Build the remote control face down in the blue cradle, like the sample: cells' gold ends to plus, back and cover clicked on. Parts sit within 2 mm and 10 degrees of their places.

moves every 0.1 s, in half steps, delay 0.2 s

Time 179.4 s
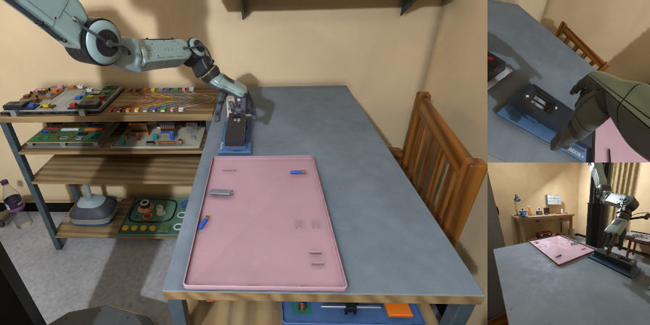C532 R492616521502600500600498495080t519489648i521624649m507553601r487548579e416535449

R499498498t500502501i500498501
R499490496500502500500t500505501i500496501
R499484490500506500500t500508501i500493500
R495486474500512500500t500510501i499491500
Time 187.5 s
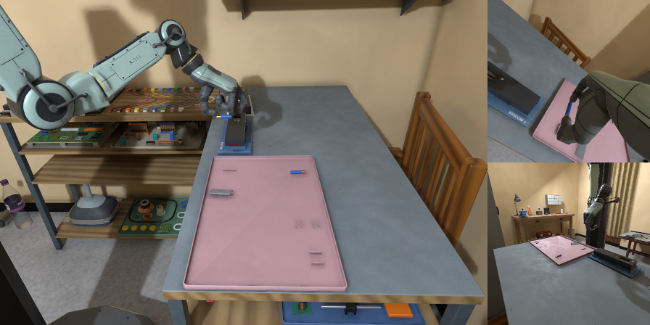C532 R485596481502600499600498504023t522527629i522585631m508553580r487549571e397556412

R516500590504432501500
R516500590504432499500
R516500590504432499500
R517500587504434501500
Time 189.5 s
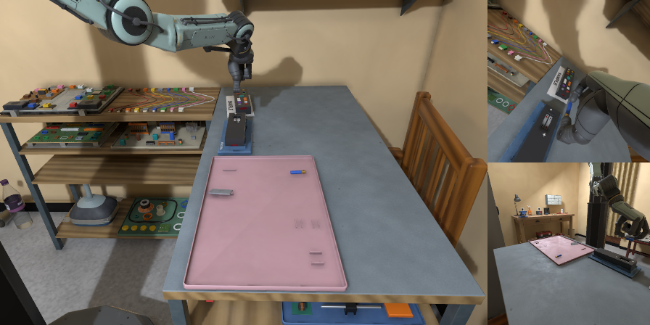C532 R495596536500600502507498600023t522527629i522585631m508553580r487549571e436524446

R499524498e500524500
R499540498e500538500
R500552500e501538502
R501548502e501536504
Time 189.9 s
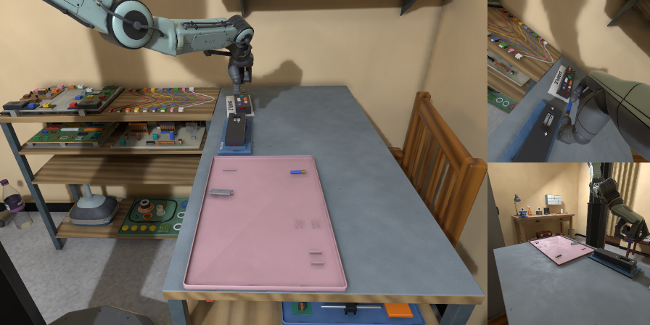C532 R495600536500600502507498600023t522527629i522585631m508553580r487549571e436526446

R500542500e501538502
R500538500e500540500
R499538498e500542500
R500538500e500540500
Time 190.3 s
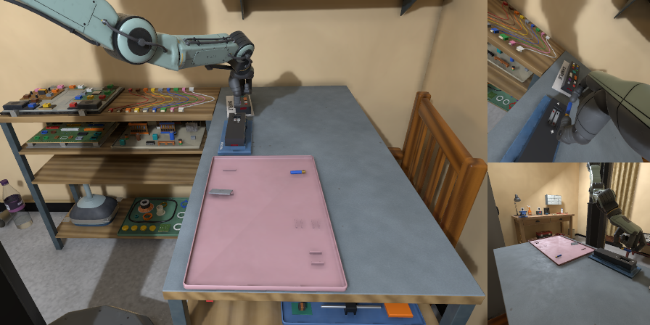C532 R495611536500600502507498600023t522527629i522585631m508553580r487549571e437534446

R500540500e500540500
R500532500e497544499
R500518500e497538497
hold
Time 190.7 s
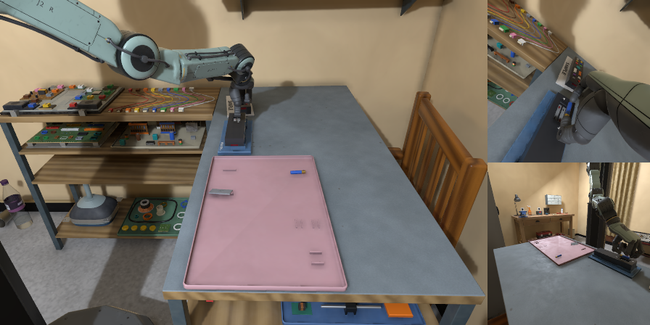C532 R495620536500600502507498600023t522527629i522585631m508553580r487549571e437543446

hold
hold
hold
hold
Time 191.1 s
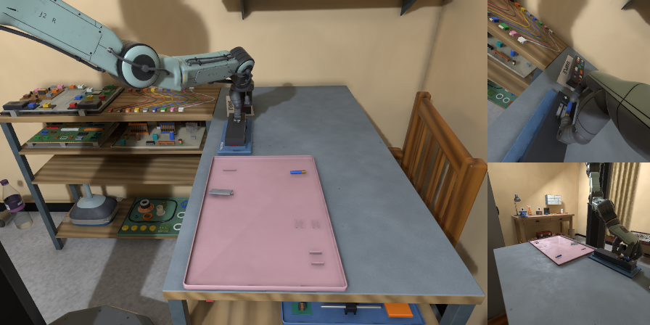C532 R495621536500600502507498600023t522527629i522585631m508553580r487549571e436548446

R500502500
R500504500498502501500
R500508500
R500510500
R499508498
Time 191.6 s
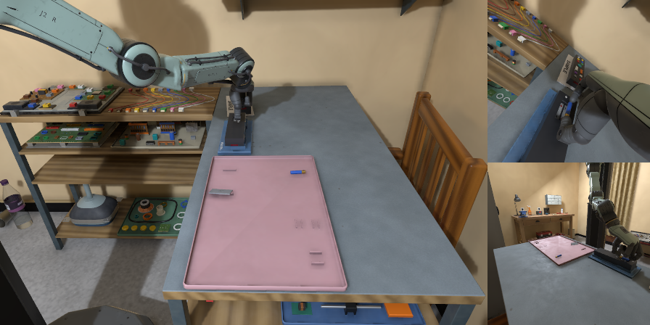C532 R495621536500600501508499600023t522527629i522585631m508553580r487549571e437547446

R499506498
R500504500t501503499r500501500
Rt501502499
R500502500t500501500i500499500r499500500
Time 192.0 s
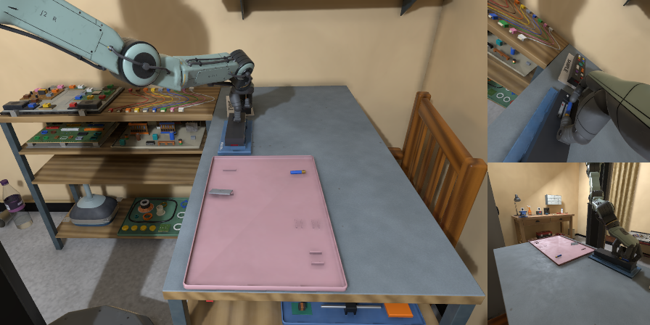C532 R495623536500600501508499600023t522527629i522585631m508553580r487549571e437547447

Rt499500500i500501500r500499500
Rt500499500
Rt500498500i500502500
Rm500500502r500500502
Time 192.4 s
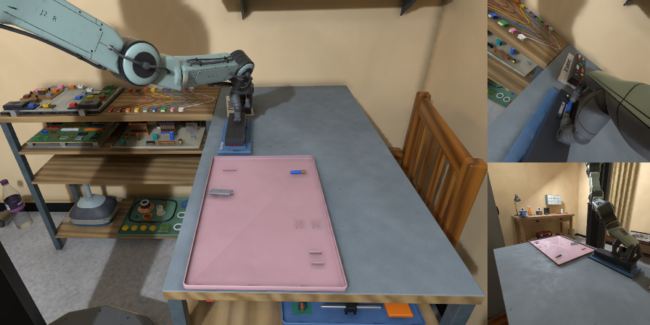C532 R495623536500600501508499600023t522527629i522585631m508553580r486550571e437546447

R500500500m500499505r500499505
Rm500500507r500499506
Rm500500506r500499505
Rm500500504r500500503
Rr500500502
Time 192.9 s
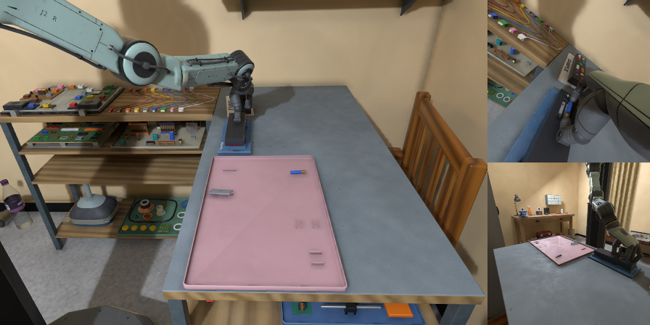C532 R495624536500600501508499600025t522525629i522587631m508552585r487548576e437546447

Rm500500502
R500496500m500500501
R500492500t500502500i500498500
Rt500506500i501494500
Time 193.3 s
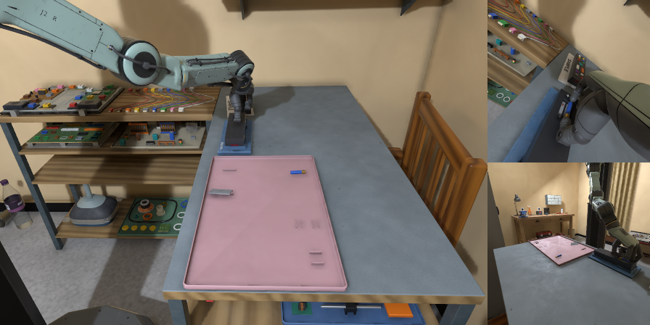C532 R495623536500600501508499600025t522525629i522587631m508553589r487548579e437546447

Rt500509500i501491500
R502500499t500511500i501490500
Ri501490500
Rt500506500i501495500
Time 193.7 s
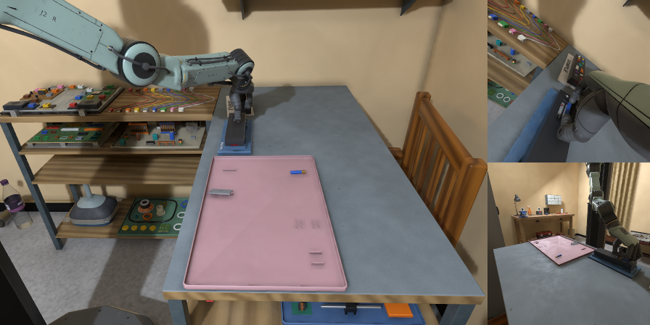C532 R495623536500600501508499600015t522532629i523580631m508553589r487548579e437547447

Rt500504500i501495500
R503500501t500499499i500499499
Rt500501497i501491497m500500498r500500499
R502500499501500497500t500497500i500499500m500500501r500500501
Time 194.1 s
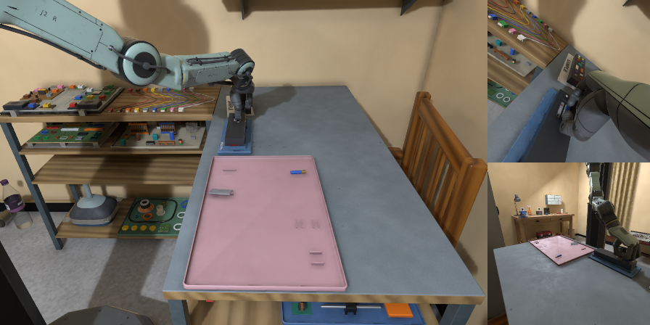C532 R495623536500600501508499600003t523540629i524572631m508553589r487548579e437546447

R500500500t500502501m500500501
Rt500502500i500501500m500500501r500500501
Rt501513494i502490494m500500497r500501497
R500502500t500501500i500501500m499500500r500501500
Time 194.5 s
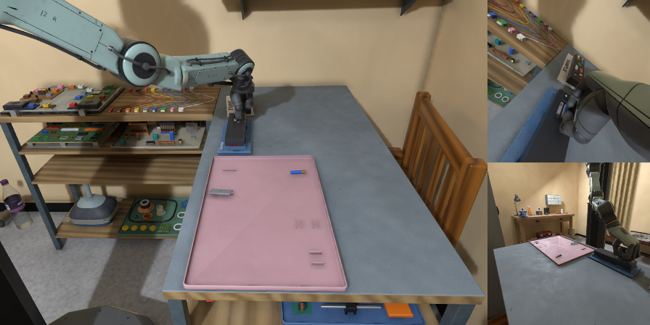C532 R495622536501600502508498600003t522539629i525569630m508552590r487548580e437547447

R502506499t500500501m500500501
R502508499t499496503r500500502
R500512500
R499516498i499502501
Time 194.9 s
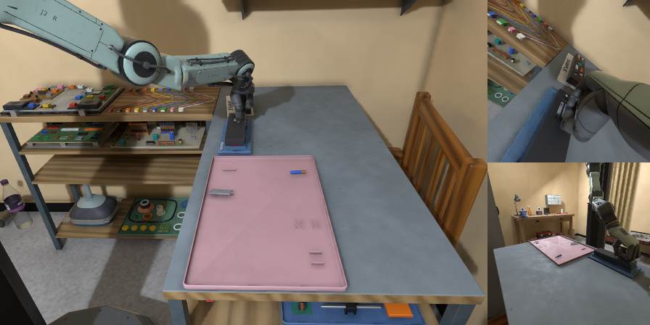C532 R495623536501600502508498600000t523544627i525569629m508552590r487549580e437546447

R499520498t500498502i499502502
R499522498
R499522498
R499524498i499503502
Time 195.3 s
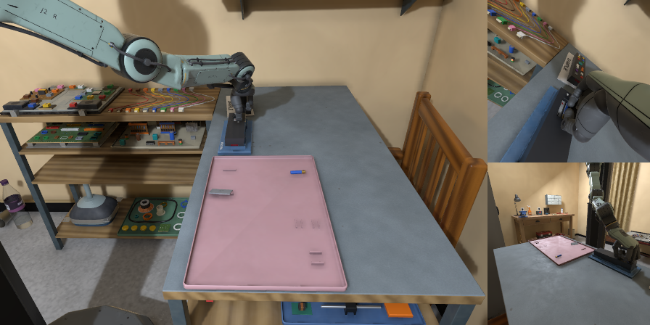C532 R496625536501600502508498600000t522544628i525569629m508552590r487549580e438545448

R499526498t500498503i499503503
hold
Rt499497503i499504503
hold
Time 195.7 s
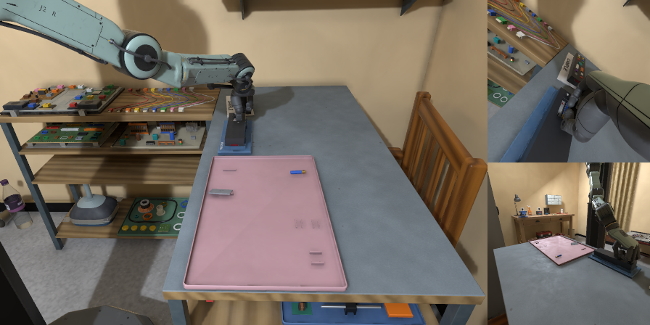C532 R496625536501600503507497600000t522543628i525569630m508552590r487549580e439543448

R497524497t499495503i498507503
R499516496t499493504i498509503
R499508498i498509503
R499498498t499492504i498509503
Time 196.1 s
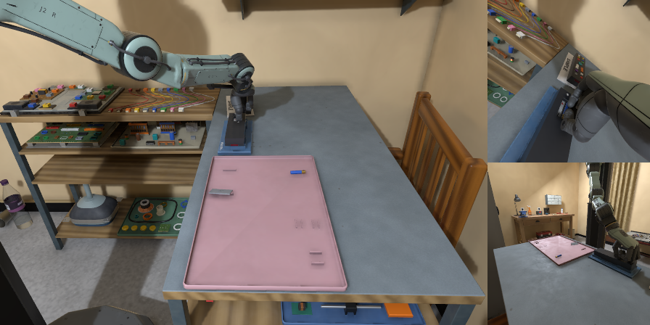C532 R496625536501600503508497600000t522543628i524569630m508552590r487549580e438544448

R497488497
R497486499t500494502i499504501
R500486500t500500499i500498499
Rt501503498i501495498
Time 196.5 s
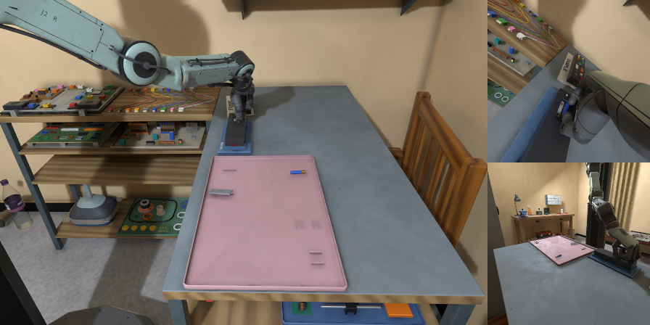C532 R495623536501600502508498600010t521536632i523578633m508553590r487549580e437546447

R499498498t501504498i501495498
hold
R500500500t500502499
hold
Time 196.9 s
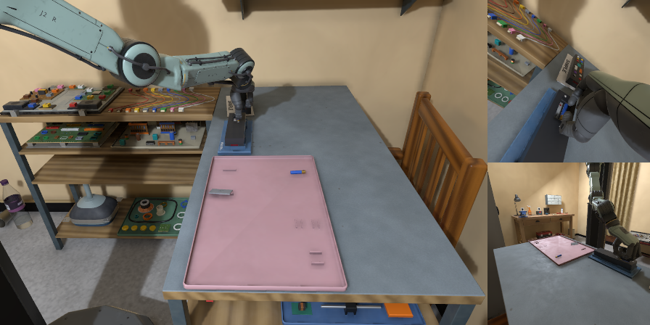C532 R495622536501600502508498600006t522538630i524574631m508553590r487549580e437547446

hold
R504490492500504500500t500497500i500502500
R511480482500510500500t500493500i499506500
R522482459500524500500t500490502i499509500
R535490435500536500500t500489501i499511499
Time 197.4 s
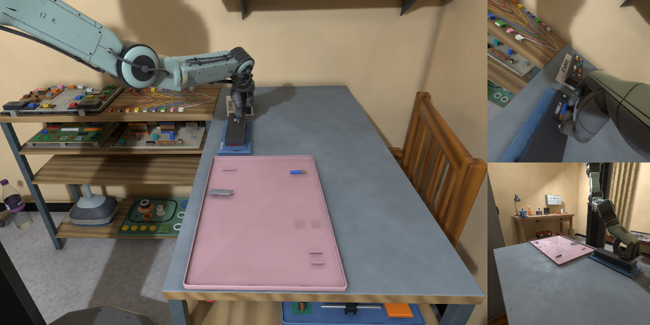C532 R496620535501600502510498599006t522538629i524575631m508553590r487549580e436548446

R545498415501546502500t500491500i499509499
R555500401500556500500
R557502396498558501500
R557502394498558501500t500499499
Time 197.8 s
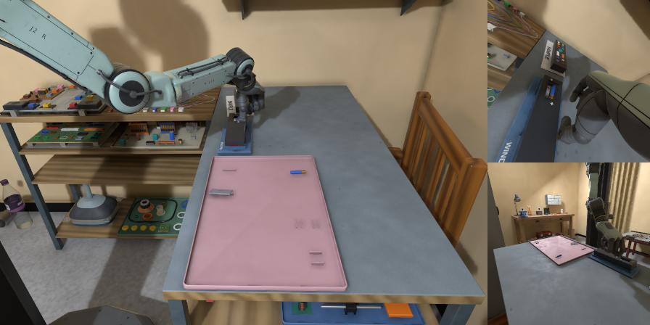C532 R505618520501600502539498592024t522526630i522587630m508553590r487549580e431558436

R557500394498560501500
R557502394497560499500
R557502394497560499500
R559502395497558499500
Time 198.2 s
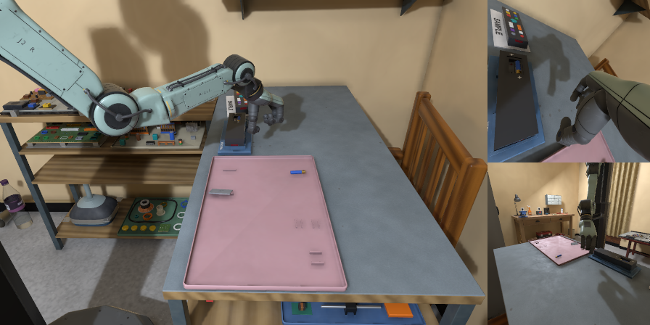C532 R517618496501600502575498566026t522525628i522588630m508553590r487549580e426567425

R559506395497558499500
R557514396497558499500
R550532407498554501500
R545548421497546499500
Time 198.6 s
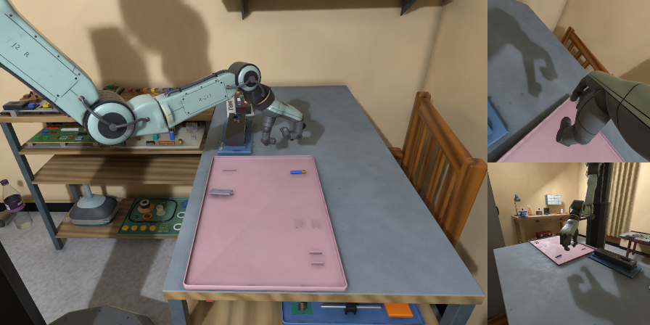C532 R530619473501600501596498527026t522525628i522588630m508553590r487549580e426569419

R529546448497530499500
R514534472497514499500
R505516490
hold
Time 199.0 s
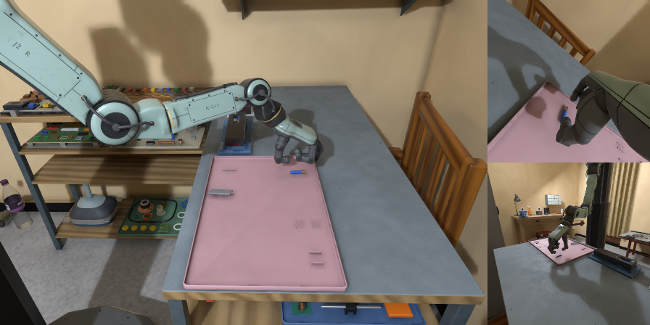C532 R538628458501600500600499498026t522525628i522588630m508553590r487549580e429568417

R500500500500500500500
hold
hold
R501504502
R501508502
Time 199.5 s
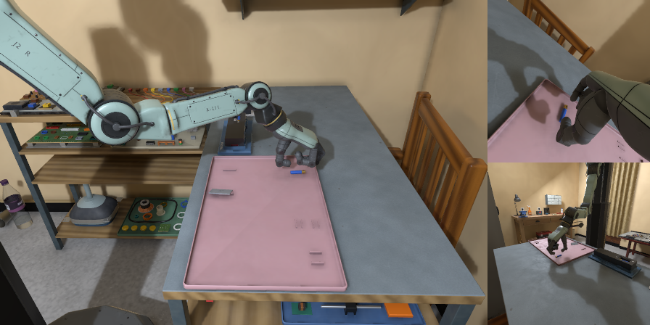C532 R538629457501600500600499497026t522525628i522588630m508553590r487549580e430567416

R500514500500502500500
R500516500
R500514500
R500510500
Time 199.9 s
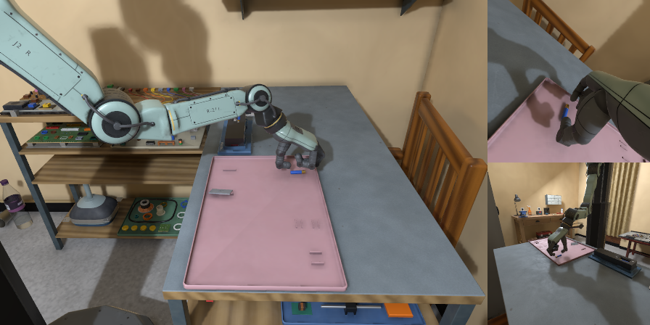C532 R538632458501600500600499496026t522525628i522588630m508553590r487549580e430567417

R500506500
R500504500
R500502500
hold
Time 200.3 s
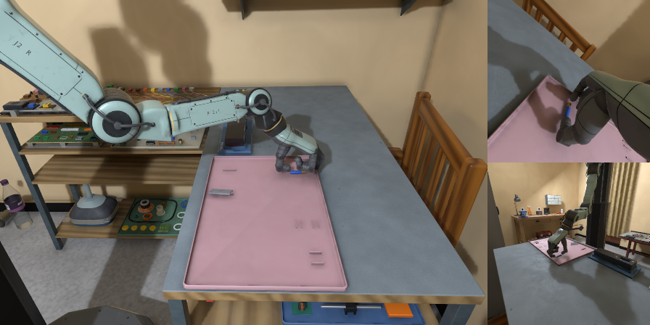C532 R538634458501600500600499496026t522525628i522588630m508553590r487549580e430567417

Rt500501500i500499500
Rt500505500i500495500
hold
Rt500504500i500495500
Rt500499500i500499500
Rt500501499i500497499m500500497r500500497
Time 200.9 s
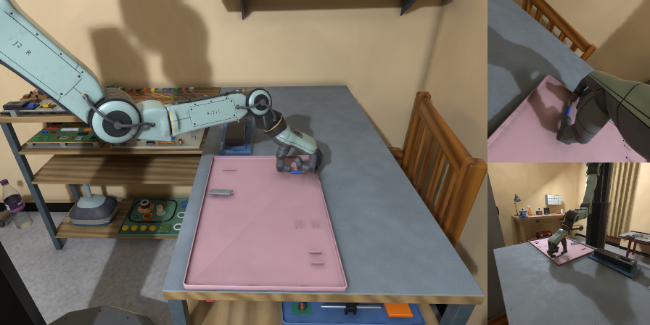C532 R538634458501600500600499496022t522527629i522585630m508553590r487549580e430567417

Rm500499496r500500496
Rt500503499
Rm500500496r500500497
Rm500500496r500500497
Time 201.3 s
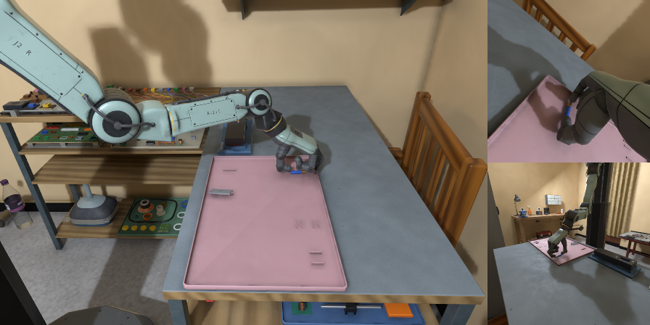C532 R538634458501600500600499496022t522527629i522585630m508552587r487549578e430567417

Rm500500496r500500497
R500498500m500500497r500501497
R498484505500496500500
R493466515500492500500
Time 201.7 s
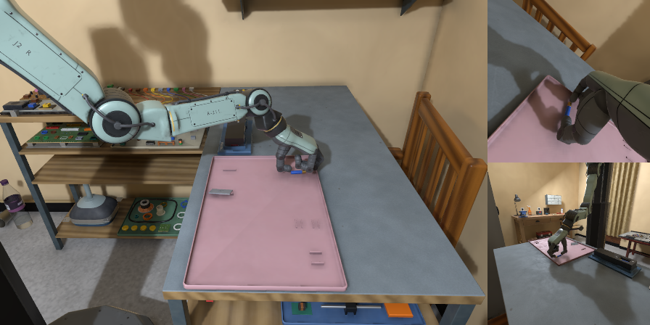C532 R538634458501600500600499496022t522527629i522585630m508552583r487549574e430567417

R478444539500478500500
R461430564500464500500
R448438588500452500500
R438456604500444500500
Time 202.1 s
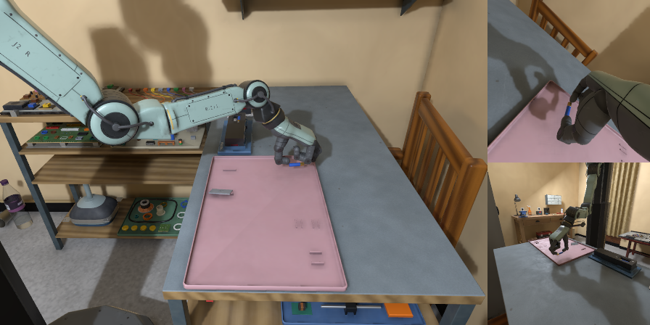C532 R536626462502600500600498505022t522528629i522585631m508552581r487550572e428568417

R436478609500442500500
R436494609501440502500
R436500609501440502500
R436500609501440502500
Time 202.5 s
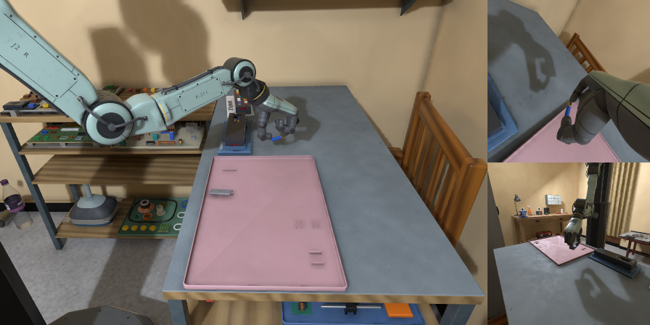C532 R523616483503600500590498543022t522528629i522585631m508552581r487550572e424569420

R435500607503440501500
R436500609503440501500
R436500609501442502500
R437502606501442502500
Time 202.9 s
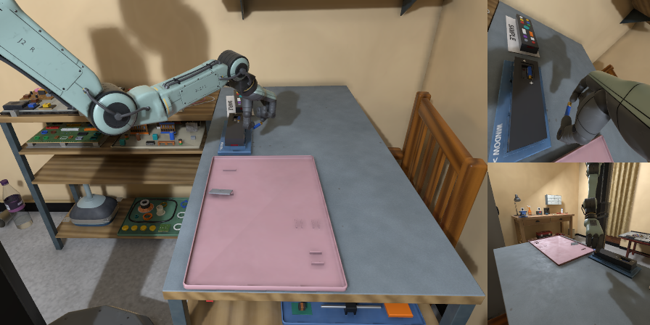C532 R509616507502600500562499578022t522528629i522585631m508552581r487550572e425566427

R443512594503448501500
R455520577503458501500
R471524550503472501500
R485522524503486501500
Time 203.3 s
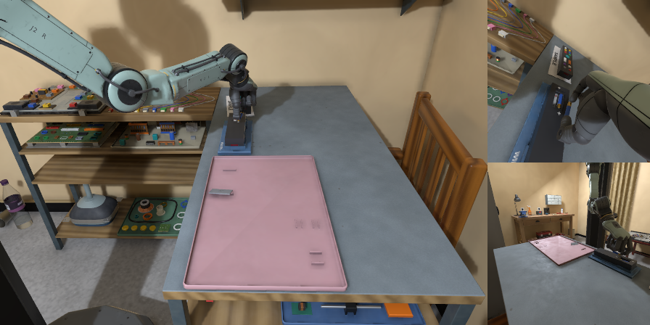C532 R496617529501600501524499597022t522528629i522585631m508552581r487550572e430557439

R494514508
hold
hold
R499502498
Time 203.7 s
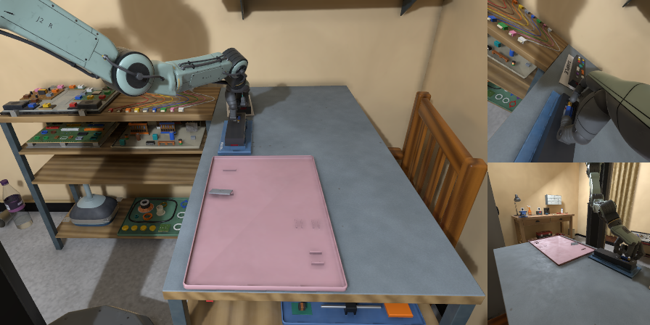C532 R491622536500600501511498599022t522528629i522585631m508552581r487550572e432552445

hold
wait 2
R499502498
hold
R499506498
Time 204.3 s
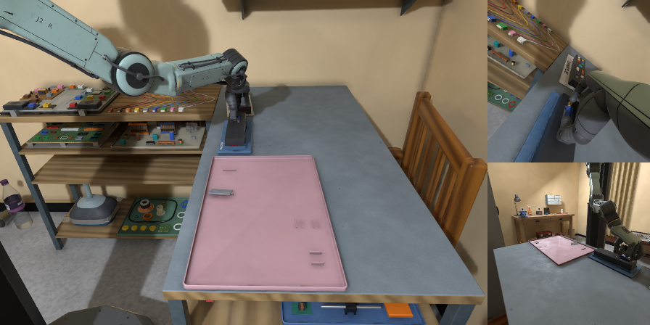C532 R491622536500600502511498599022t522528629i522585631m508552581r487550572e432552445

R499506498
R500506500
R502504499t500502500m500501499r500500499
Rt500501500i500499500m500500499r500500499
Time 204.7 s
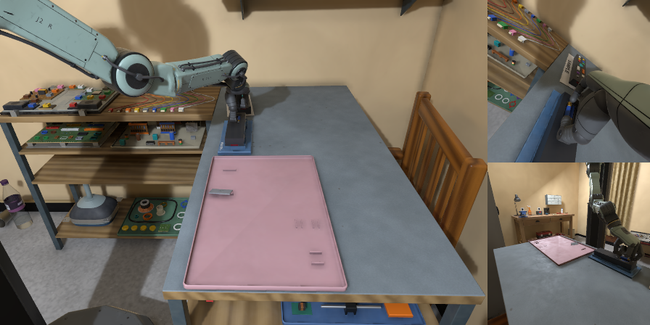C532 R491623536500600502511498599022t522528629i522585631m508552581r487550572e432552444

R500502500t500499500i500501500m500499500r500500501
Rm500499501r500500501
Rt500498500i500502500
hold
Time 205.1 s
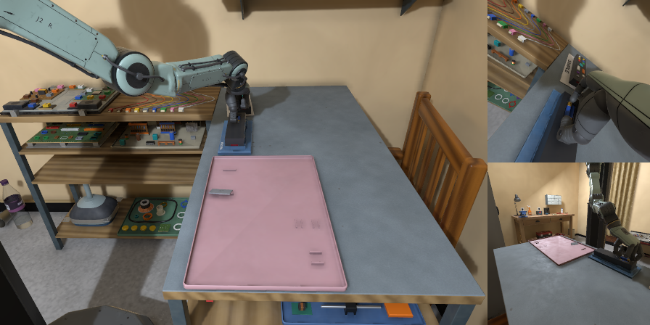C532 R491623536500600502511498599022t522527629i522585630m508552580r487550571e433552445

hold
Rm500500502r500499502
Rm500500504r500499503
Rm500500506r500499505
Rm500501505r500499505
